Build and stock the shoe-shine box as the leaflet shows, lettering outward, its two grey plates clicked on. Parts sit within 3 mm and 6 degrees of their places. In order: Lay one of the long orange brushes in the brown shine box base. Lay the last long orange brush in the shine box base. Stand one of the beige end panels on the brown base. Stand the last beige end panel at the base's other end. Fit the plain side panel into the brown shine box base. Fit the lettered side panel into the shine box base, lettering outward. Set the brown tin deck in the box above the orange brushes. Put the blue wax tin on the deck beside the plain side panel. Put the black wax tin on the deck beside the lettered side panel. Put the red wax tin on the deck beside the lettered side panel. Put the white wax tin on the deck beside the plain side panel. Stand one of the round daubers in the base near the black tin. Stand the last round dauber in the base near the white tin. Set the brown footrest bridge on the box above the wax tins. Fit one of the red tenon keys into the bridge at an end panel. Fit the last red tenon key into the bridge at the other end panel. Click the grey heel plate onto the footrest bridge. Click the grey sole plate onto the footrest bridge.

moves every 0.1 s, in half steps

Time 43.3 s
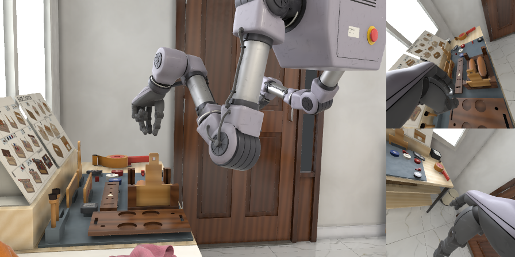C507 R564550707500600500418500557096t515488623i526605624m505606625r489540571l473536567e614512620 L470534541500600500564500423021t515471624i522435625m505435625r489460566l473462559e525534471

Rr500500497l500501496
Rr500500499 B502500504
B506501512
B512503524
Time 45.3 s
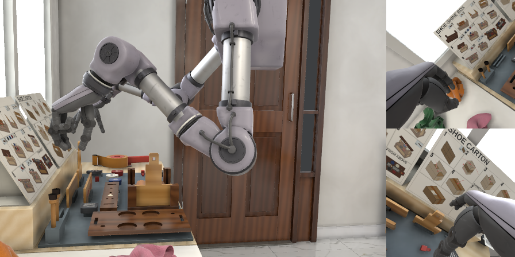C507 R390550654500600500401500486096t515488623i526605624m505606625r489540566l473538559e486512625 L435534469499600500599501488021t515471624i522435625m505435625r489460566l473462559e523534455

B509502518
B504500508
hold
hold
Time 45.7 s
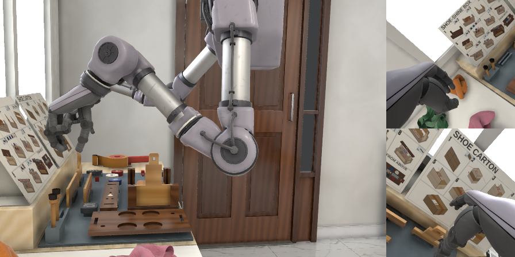C507 R383550648500600500402500482096t515488623i526605624m505606625r489540566l473538559e480512623 L435534466500600500600500491021t515471624i522435625m505435625r489460566l473462559e523534454

hold
hold
R501510502t500503501i500497501m500497500
R501520502t500507501i499493501m500493500
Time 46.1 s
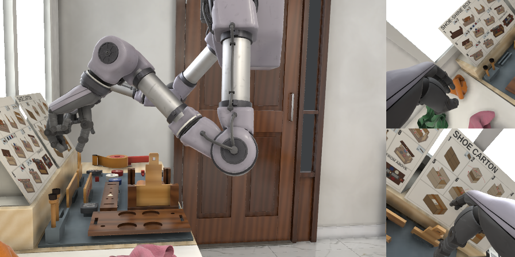C507 R383551649500600500402500483096t515488623i526605625m505606625r489540566l473538559e481512624 L435534466500600500600500491021t515471624i522435625m505435625r489460566l473462559e523534455

R501524502t500509501i499491501m500490500
R500520503t500510500i499490500m500489500
R501514502t500510500i499491500m500489500
Rt500511500i499490500m500489500
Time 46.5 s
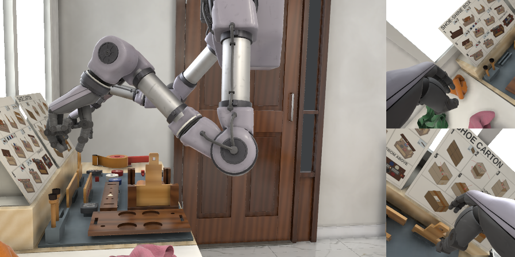C507 R384555649500600500402500482076t515501624i525592626m505592625r489540566l473538559e481513623 L435534466500600500600500491021t515471624i522435625m505435625r489460566l473462559e523534455

R500500500t500511500i499490500m500490500
Rt500511500i499490500m500490500
Rt500511500i499490500m500489500
Rt500507500i500498500m500497500r500500499
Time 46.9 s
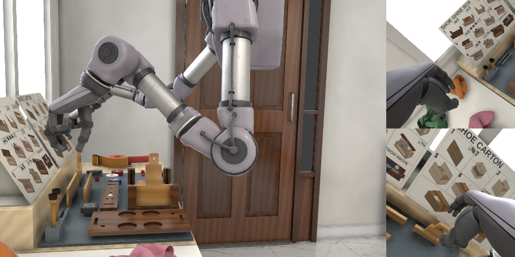C507 R384555649500600500402500482050t515514624i523579626m505579625r489540566l473538559e481513623 L435534466500600500600500491021t515471624i522435625m505435625r489460566l473462559e523534455

Rt502527495i499487498m500487497r500500497l500500498
Rt500499500i500497500m500498500r500499500l500499500
Rt499496501i500499500r500500501
Rl500500501
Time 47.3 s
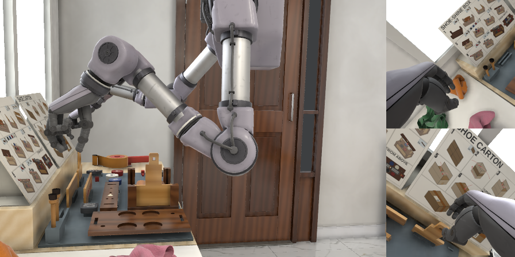C507 R384555649500600500402500482036t515522624i523573625m505573625r489540565l473537559e481513623 L435534466500600500600500491021t515471624i522435625m505435625r489460566l473462559e523534455

Rt499500500i500498500m500499500
R500508500t500506500i499495500m500495500
R500518500i499495500
R499534498t500505500i499495500m500495500
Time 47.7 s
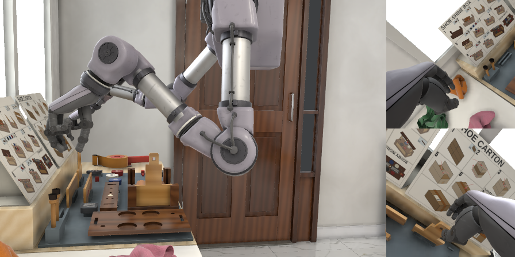C507 R384557649500600500402500483031t515524625i523570625m505570625r489540566l473538559e481513623 L435534466500600500600500491021t515471624i522435625m505435625r489460566l473462559e523534455

R497546500499502498500t500505500i499494500m500495500
R497548500t500504500i499494500m500495500
R500542500t500505500i499494500m500495500
R500536500t500504500i499494500m500495500
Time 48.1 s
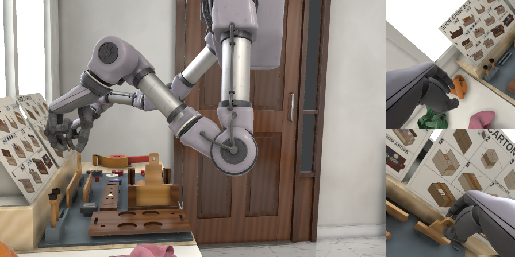C507 R383567649501600499401500483019t515529625i522563626m505564625r489540566l473538559e479512621 L435534466500600500600500491021t515471624i522435625m505435625r489460566l473462559e523534455

R500528500t500504500i499494500m500495500
R500518500t500505500i499494500m500495500
R500510500t500505500i499494500m500495500
R500506500t500505500i499493500m500495500
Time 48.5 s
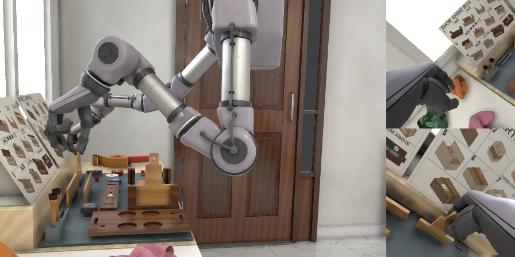C507 R383571649500600499401500483007t515535625i521556626m505558625r489540566l473538559e478512621 L435534466500600500600500491021t515471624i522435625m505435625r489460566l473462559e523534455

Rt500501500i500498499m500495500
Rm500495500
Rt501509498i499493498m500498499
Rt502523492i499487496m500493496r500500498l500500498
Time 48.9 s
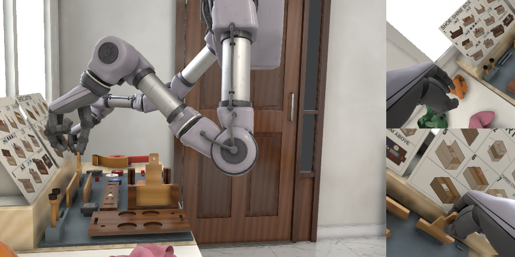C507 R383572649500600500401500483005t515534625i521554626m505554626r489540566l473538559e478512620 L435534466500600500600500491021t515471624i522435625m505435625r489460566l473462559e523534455

Rt504534485i498481493m500487492r500500497
Rt505537481i498478490m500484490r500500497l500500497
Ri498477490r500500497
R500498500t506536482r500500497l500500498
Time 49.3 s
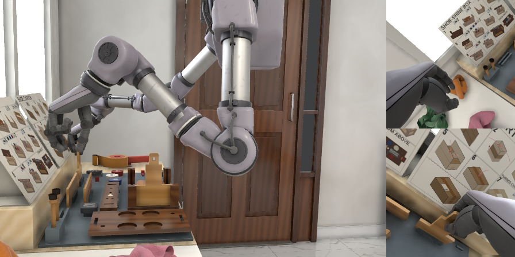C507 R383572649500600499401500483002t514537625i521553626m505554625r489540562l473538556e478512620 L435534466500600500600500491021t515471624i522435625m505435625r489460566l473462559e523534455

R500488500r500500497l500500498
R503476500500498500500
R512462506500492500500r500501497l500501498
R527454512500486500500
